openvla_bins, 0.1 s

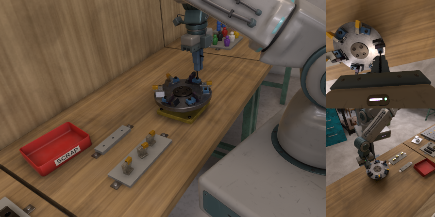R 121 -145 902, 12 83 54, 69 -46 56, 4. Base. Camera 525, -10 -83 -55

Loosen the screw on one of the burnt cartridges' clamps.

128 128 129 122 94 105 0 128 128 128
